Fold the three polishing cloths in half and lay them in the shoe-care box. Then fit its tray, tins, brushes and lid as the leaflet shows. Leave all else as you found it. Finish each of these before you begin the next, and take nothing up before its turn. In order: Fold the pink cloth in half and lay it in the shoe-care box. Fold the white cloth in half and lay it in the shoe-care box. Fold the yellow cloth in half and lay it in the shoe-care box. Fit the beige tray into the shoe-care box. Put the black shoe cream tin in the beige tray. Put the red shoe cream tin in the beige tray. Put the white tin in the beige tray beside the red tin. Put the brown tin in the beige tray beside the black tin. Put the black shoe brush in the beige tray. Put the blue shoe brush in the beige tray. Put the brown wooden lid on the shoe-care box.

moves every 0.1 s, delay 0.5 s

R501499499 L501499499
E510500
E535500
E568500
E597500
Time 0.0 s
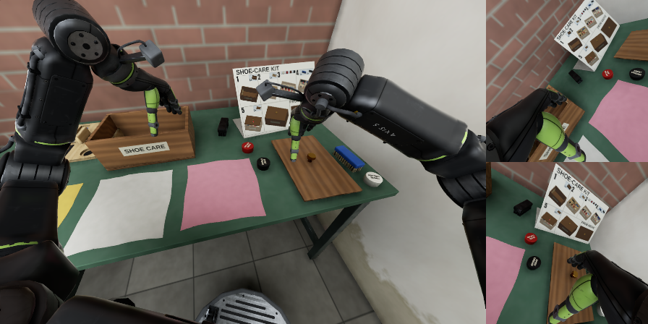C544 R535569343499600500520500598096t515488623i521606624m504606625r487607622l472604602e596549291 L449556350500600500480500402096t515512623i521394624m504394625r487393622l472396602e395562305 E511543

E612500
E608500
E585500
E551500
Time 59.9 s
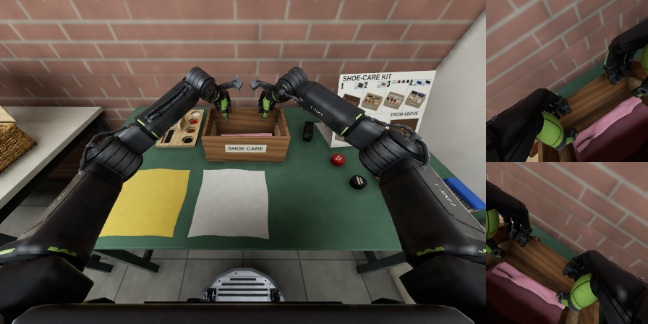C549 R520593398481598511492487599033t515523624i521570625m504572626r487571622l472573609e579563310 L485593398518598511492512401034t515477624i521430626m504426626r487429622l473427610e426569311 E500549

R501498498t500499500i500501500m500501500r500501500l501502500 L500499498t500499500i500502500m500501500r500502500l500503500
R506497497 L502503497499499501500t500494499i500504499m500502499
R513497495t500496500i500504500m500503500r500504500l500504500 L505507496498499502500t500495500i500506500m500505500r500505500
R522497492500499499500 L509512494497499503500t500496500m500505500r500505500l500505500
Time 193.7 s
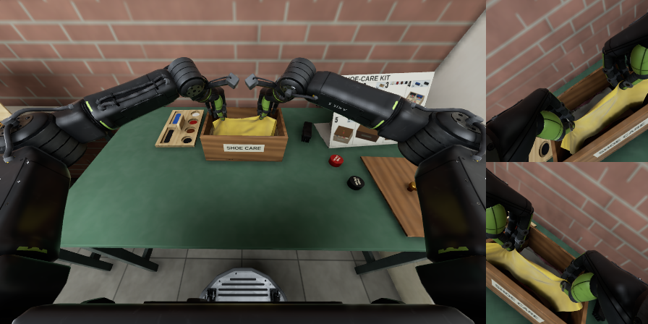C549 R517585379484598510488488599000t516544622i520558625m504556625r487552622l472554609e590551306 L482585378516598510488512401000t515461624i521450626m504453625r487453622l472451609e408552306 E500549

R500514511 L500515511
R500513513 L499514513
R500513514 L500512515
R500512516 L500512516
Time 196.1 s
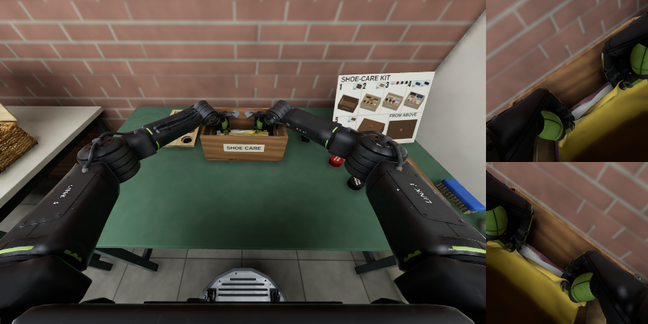C549 R517620403484598514488484598000t516544622i520558625m504556625r487552622l472554609e573568311 L482620403517598514489516402000t515461624i521450626m504453625r487453622l472451609e425569311 E500549

hold
hold
hold
hold
hold
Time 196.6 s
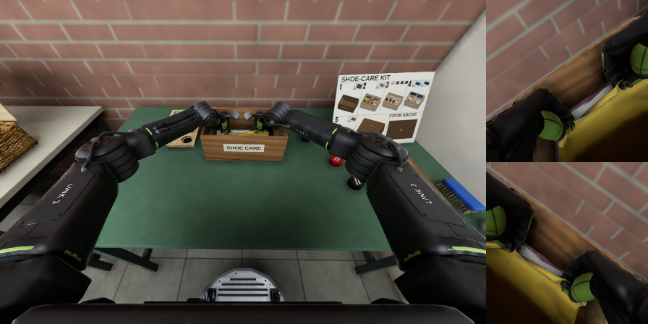C549 R517620404484598515489483598000t516544622i520558625m504556625r487552622l472554609e573568311 L482620403517597515489517402000t515461624i521450626m504453625r487453622l472451609e425569311 E500549

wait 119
R500497500501500500500 L500496500501499500500
R500495501503500500500 L500494501503499500500
R500493502504500501500 L500493502504500499500
R501493501504501501500 L499494501504500499500
R501495500503501501500t500506498i500495498m500499499r500502500l500502500 L500495501504499500500t501488495i499507497m500500499r500497500l500497500
R500497500502500500500t500495501i500501500m500504500r500508500l500507500 L500497500t500496498i500499499m500495500r500493500l500493500
R500497500502500500500t499485502i500508501m500510501r500514500l500510500 L500497500501500500500t500510500i500490499m500485500r499482500l500485501
R500495500t499486502i500506501m500506501r500509500l499509500 L499496500501500499500t500504501i500492500m500490501r500492500l501494500
R500492500t499487501i501508500m500509500r500508500l500509500 L499492500t500513501i500484500m500486500r501492499l500487500
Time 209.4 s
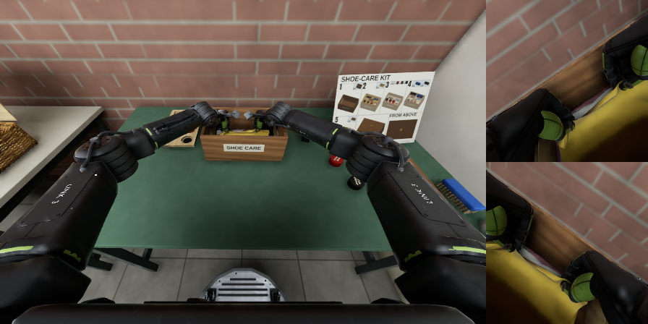C549 R517618405483597518489480597000t516544622i520558625m504556625r487552622l472554609e573568311 L482618404517597518489520403000t515461624i521450626m504453625r487453622l472451609e424568311 E500549

R500487502t500494500m500509500 L500489500t500508500i500490500m500491500r501493500
R500482502i500503500m500511501l501504500 L501484501499500501500i500493500r500492500l500492500
R500478502498500500500m500510501 L501479500498500501500t500502500m500495501
R501472499496500499500m500509501 L500473498497501500500m500496501
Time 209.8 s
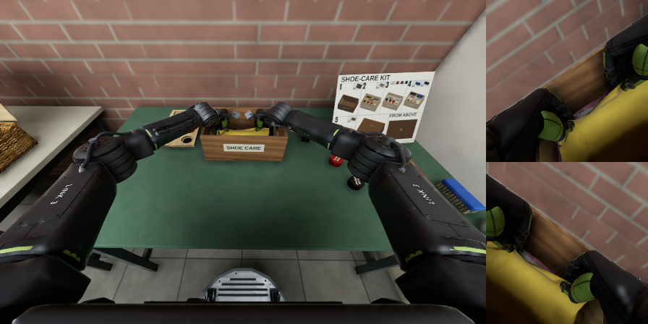C549 R517617405483596522490476597006t516539623i521559625m504559625r487560622l472560609e574568310 L482617405517596522490524403000t515462623i521447625m504447625r487445622l472443609e424569310 E500549

R500466495495499499500 L500468494495501500500m500496501
R500461489495499499500 L500462488495501501500
R500461483495499499500m500498500 L501461482495501501500m500501500e493476500
R501463480495499499500m500495500 L500464480495501501500
